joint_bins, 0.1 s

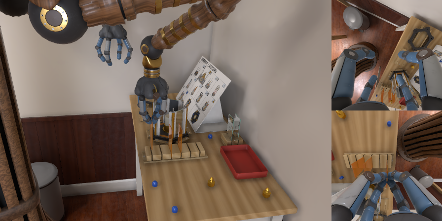R joints 30 105 -123 135 76 -56 -3, 434 -93 179, 0 0 -100, -31 95 0, 3, tips 0 -11 178, 12 1 178, 1 12 178, -11 0 177. L joints 75 82 -89 130 84 -96 -85, 511 345 301, 0 0 -100, 76 65 0, 95, tips 0 58 179, 58 1 178, 0 -57 178, -57 0 179. Torso joints 409. Camera -123 -893 694, 55 71 -44, 80 -60 3

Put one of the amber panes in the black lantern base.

132 130 140 125 141 121 118 0 128 128 128 128 128 128 128 128 128 128 128 128 128 128 128 128 128 128 128 124 128 128 128 128 128 128 128 128 128 128 128 128 129
